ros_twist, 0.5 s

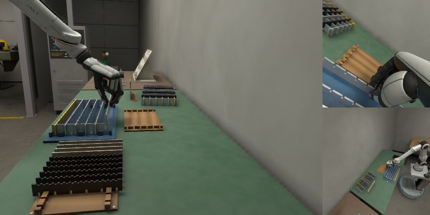R 613 147 92, 4 -1 -100, 98 -22 4, 0, tips 22 57 177, 34 76 178, 9 77 178, -14 61 80, -31 59 72. Base. Camera 482 -863 344, 33 91 -26, 94 -34 2

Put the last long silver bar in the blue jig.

twist: {linear: {x: -0.014, y: 0.003, z: -0.006}, angular: {x: 0.00, y: 0.00, z: 0.00}}
gripper: {position: 0.000}
thumb: {thumb_x: 0.000, thumb_y: 0.000, thumb_z: 0.000}
index: {index_x: 0.000, index_y: 0.000, index_z: 0.000}
middle: {middle_x: 0.000, middle_y: 0.000, middle_z: 0.000}
ring: {ring_x: 0.000, ring_y: 0.000, ring_z: 0.000}
little: {little_x: 0.000, little_y: 0.000, little_z: 0.000}
cmd_vel: {linear: {x: 0.000, y: 0.000}, angular: {z: 0.000}}
